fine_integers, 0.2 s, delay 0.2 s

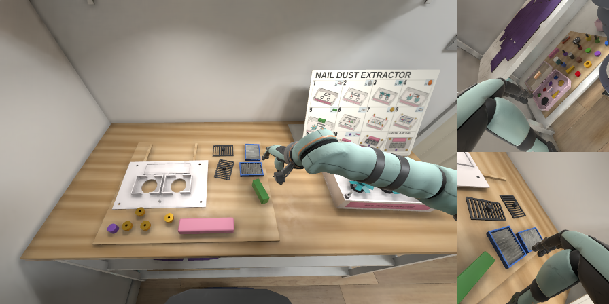R 483 -134 880, 0 0 -100, 95 32 0, 81, tips 12 -9 104, 18 87 105, 4 88 105. L 70 331 469, 0 0 -100, -100 0 0, 81, tips 13 10 103, 18 -89 104, 3 -89 105. Base. Head 0 38. Camera 176 0 1309, 66 0 -75, 0 -100 0
48289,-13435,88022,-18242,-25555,11,8060,1248,-855,10387,1780,8695,10499,372,8774,10520,7028,33144,46906,22202,-22210,-67,8060,1271,1029,10332,1783,-8899,10427,339,-8949,10526,0,0,0,2,6621

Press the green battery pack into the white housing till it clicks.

43718,-9876,87214,-17944,-25715,-66,8060,1230,-852,10392,1777,8709,10521,371,8753,10523,7008,33124,46914,22208,-22217,-78,8060,1269,1025,10334,1784,-8896,10429,338,-8945,10527,-5,18,-1,-5,6620
